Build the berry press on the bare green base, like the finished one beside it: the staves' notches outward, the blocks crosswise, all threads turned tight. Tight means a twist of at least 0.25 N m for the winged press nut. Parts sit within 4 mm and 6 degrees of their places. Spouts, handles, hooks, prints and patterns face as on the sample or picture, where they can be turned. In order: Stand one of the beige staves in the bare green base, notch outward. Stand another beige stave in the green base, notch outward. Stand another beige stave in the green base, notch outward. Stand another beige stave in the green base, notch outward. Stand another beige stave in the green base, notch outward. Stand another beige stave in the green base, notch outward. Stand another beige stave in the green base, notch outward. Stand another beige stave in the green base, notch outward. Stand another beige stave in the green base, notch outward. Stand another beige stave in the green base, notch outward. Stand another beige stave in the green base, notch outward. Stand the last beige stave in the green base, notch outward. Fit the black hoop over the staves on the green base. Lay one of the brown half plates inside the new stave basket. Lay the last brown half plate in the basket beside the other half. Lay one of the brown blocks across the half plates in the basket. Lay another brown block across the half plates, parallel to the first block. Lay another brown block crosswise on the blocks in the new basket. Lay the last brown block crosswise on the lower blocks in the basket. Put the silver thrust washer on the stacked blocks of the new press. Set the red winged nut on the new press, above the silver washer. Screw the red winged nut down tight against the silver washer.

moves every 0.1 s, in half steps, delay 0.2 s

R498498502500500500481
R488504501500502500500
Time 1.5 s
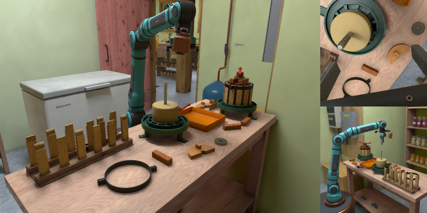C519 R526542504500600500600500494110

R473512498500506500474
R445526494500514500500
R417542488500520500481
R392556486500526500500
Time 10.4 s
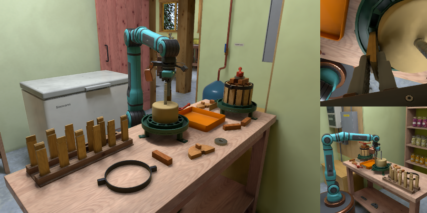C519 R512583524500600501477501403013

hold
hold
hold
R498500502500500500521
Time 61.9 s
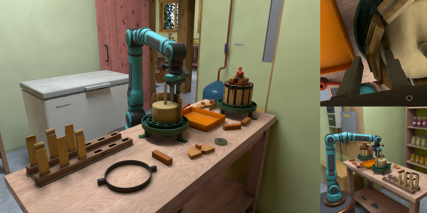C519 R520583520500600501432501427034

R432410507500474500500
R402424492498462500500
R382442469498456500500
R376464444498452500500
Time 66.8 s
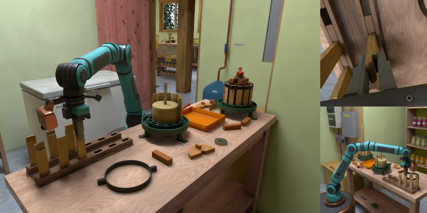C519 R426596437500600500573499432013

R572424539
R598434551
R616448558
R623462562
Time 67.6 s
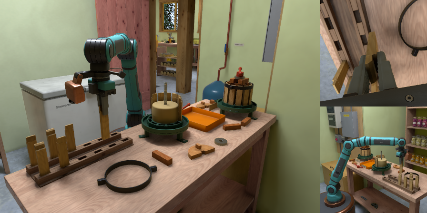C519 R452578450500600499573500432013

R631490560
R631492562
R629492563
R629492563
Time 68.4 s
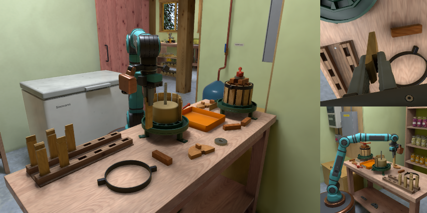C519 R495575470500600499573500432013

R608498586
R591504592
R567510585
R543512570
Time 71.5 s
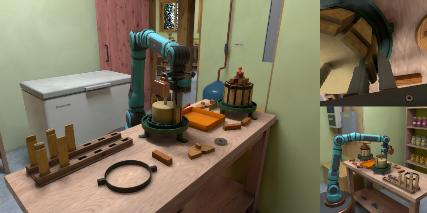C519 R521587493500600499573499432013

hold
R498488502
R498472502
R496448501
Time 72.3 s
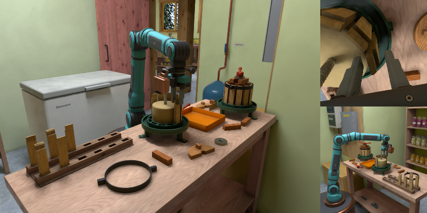C519 R521579493500600499573499432034

R389448462
R373462455
R364476451
R362486452
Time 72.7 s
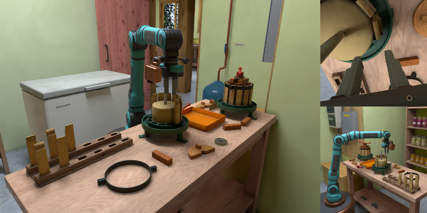C519 R510570489501600499573499432034

R359494450
R359500450
R359504450
R362508452
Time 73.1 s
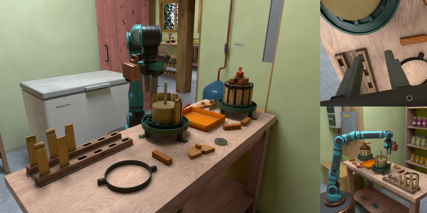C519 R486567480501600500573499432034

R362512452
R361516450
R362518452500500502500
R362522452
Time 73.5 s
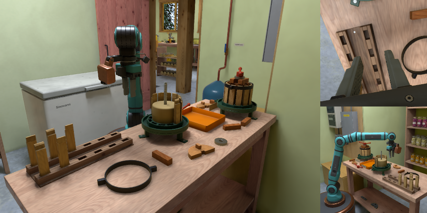C519 R466568473501600500573499432034

R364524451
R364528451
R366532451
R368540452
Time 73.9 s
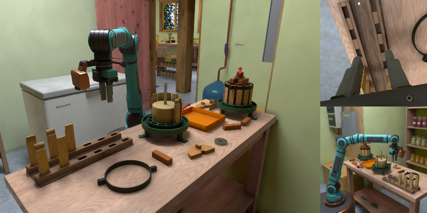C519 R441572463501600500573500432034

R372548453
R386560460
R408572468
R438580479
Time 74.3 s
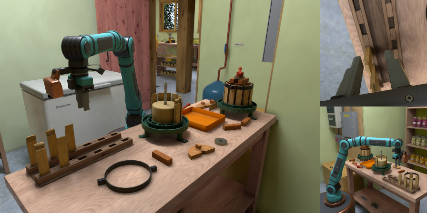C519 R423578456501600500573500432034

R467582489
R487576497
R498564502
R500544502
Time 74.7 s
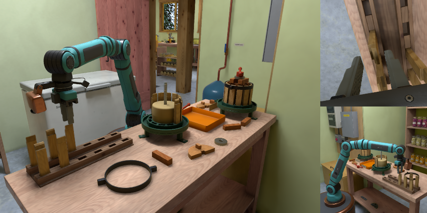C519 R410592452501600500573500432034

R500524502
hold
hold
hold
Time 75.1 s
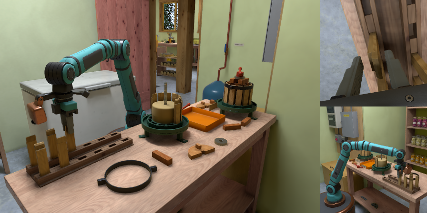C519 R409600451500600500573500432034

hold
hold
R502498502
R507498503
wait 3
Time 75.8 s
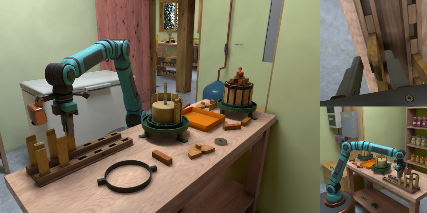C519 R410600452500600500573500432034

hold
R500496502500500500466
hold
hold
hold
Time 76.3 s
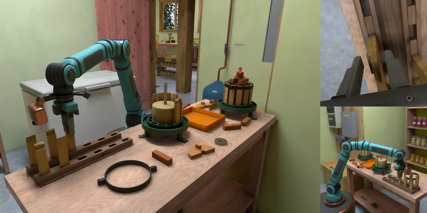C519 R410600452500600500573500432013

R502498502
hold
R502488502
R502470502
R503446503
R506424507
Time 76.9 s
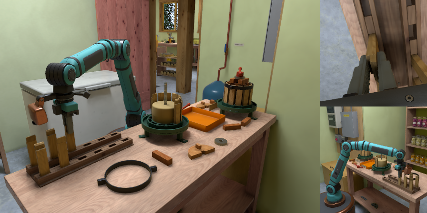C519 R410599451500600500573500432013

R525412519500496502500
R552412537500490502500
R581420559500482502500
R601434575500478500500
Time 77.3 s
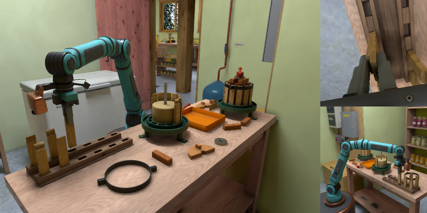C519 R413587454500600500574500433013

R612448587500478500500
R619460590500478500500
R621470591500476500500
R624474593500476500500
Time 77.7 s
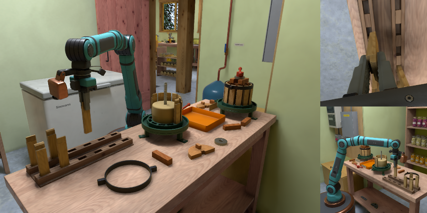C519 R430578466499600500582501443013

R624480593500476498500
R624482595502478498500
R624486595502476500500
R624490593502476500500
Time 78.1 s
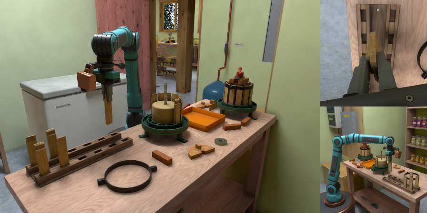C519 R447575479499600500588501453013

R624494593500476500500
R622498593500478498500
R619504592500478498500
R612512587502478500500
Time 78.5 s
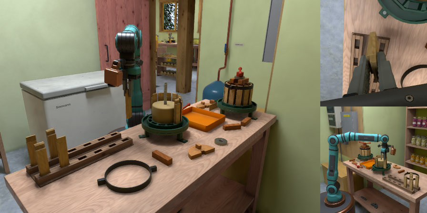C519 R470573496499600500594501466013

R597518574502482500500
R575520557
R547518536500494498500
R523510519
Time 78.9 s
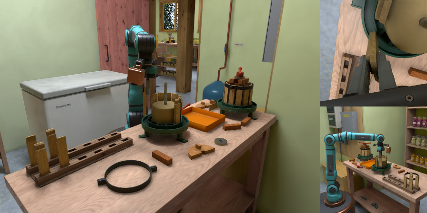C519 R486576508498600500597502476013

R508502508
hold
hold
hold
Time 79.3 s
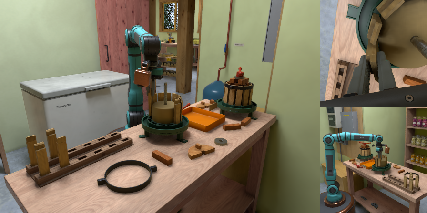C519 R490578510499600500597501477013

hold
hold
R496498501
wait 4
R498506502
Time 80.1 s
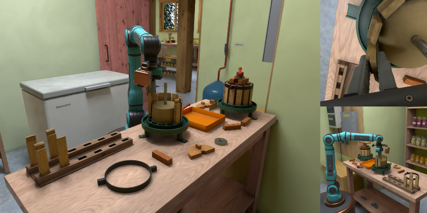C519 R489578510499600500597501477013

R498516502
R498526502
R498532502
R498532502
R498530502
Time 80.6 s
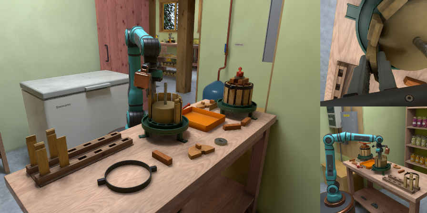C519 R489581510499600500597501477013

R498526502
R498520502
hold
hold
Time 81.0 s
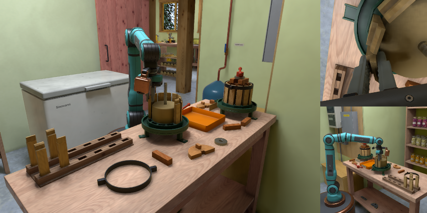C519 R489586510499600500597501477013

hold
R500502502500502500521
hold
hold
R498498502500500500500
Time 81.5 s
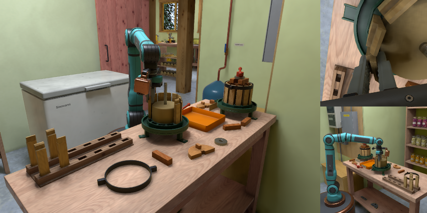C519 R489587510499600500597501477029

R498488502
R498472502
R498450500
R496430499
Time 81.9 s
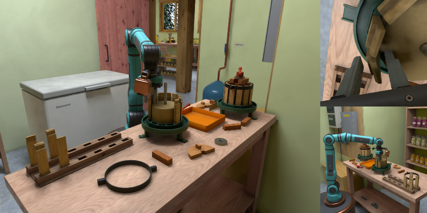C519 R489587510499600500597501477034

R481420490500502500500
R458420471500506500500
R433432450500510500500
R411446432500514500500
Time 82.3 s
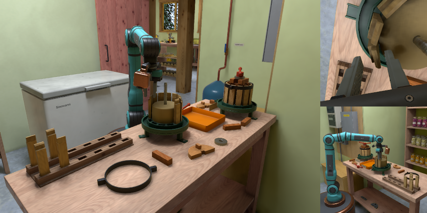C519 R488576509499600500597501476034

R396464421500516500500
R388476415500518500500
R386486413500518500500
R386494413500518500500
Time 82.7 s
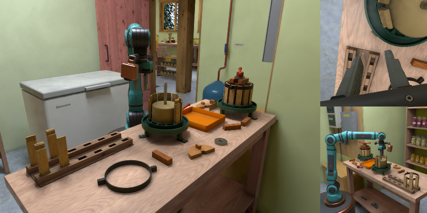C519 R474568498500600500595501469034

R386500413498518502500
R386506413498518502500
R386510413498518502500
R386514413500518500500
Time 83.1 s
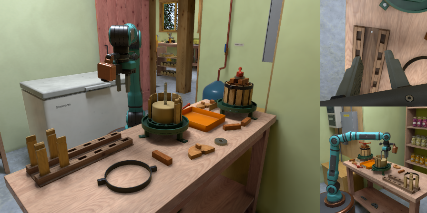C519 R456567484500600501591501460034

R386516413500518500500
R386518413498518500500
R386522415498518500500
R388524415498518500500
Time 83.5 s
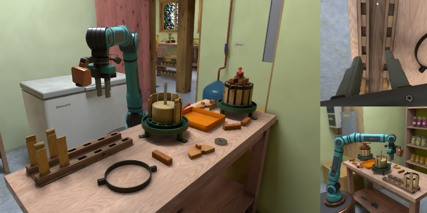C519 R437570470500600501587500450034

R388528415500518500500
R390534414500518500500
R391542416500518502500
R395550419498518502500
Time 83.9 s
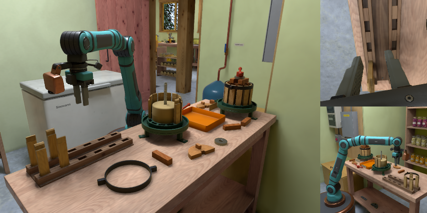C519 R419574455500600500581500442034

R406560429498516502500
R428570445498514500500
R451578464
R475580481
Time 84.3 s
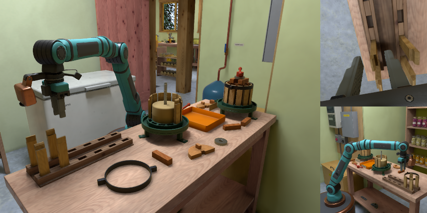C519 R404581444500600500576500435034

R490574494
R500562500
R502546502
hold
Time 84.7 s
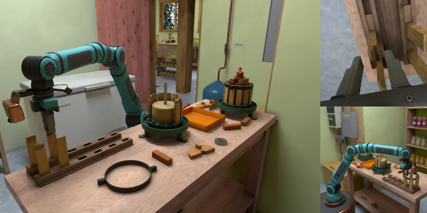C519 R398595439500600500574500432034

hold
hold
hold
hold
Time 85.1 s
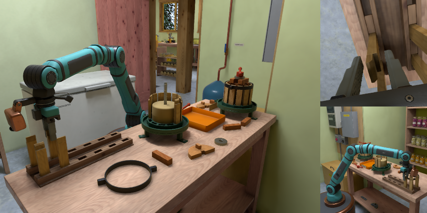C519 R398600439500600500574500432034

hold
hold
R504496501
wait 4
R501498504500502500466
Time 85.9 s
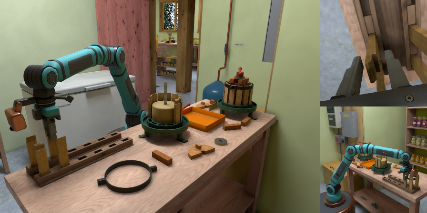C519 R398600439500600500574500432034

hold
hold
R502496502
hold
hold
